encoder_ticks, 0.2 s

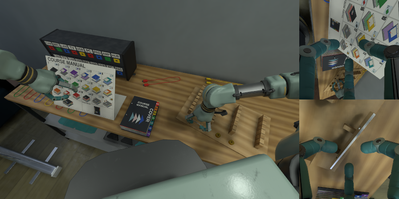R joints 87 66 -123 125 87 -73 -47, 340 -337 47, 0 0 -100, -67 74 0, 44, tips 0 -30 133, 26 15 132, -26 15 132. L joints 82 58 -80 105 -115 80 36, 546 254 235, 30 -34 -89, 94 25 23, 40, tips 0 28 147, 24 -14 146, -24 -14 146. Torso joints 425. Base. Head -13 52. Camera 99 -17 653, 60 -14 -79, -23 -97 0
3042,2804,645,3471,3033,1216,1515,44,0,-30,133,26,15,132,-26,15,132,2987,2712,1139,3242,740,2957,2453,40,0,28,147,24,-14,146,-24,-14,146,425,0,0,2048,1899,2640

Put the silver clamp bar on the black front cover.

3058,2809,647,3480,3052,1201,1516,44,0,-30,133,25,14,132,-25,15,132,2987,2712,1139,3242,740,2957,2453,40,0,28,147,24,-14,147,-24,-14,147,425,0,0,2048,1900,2640
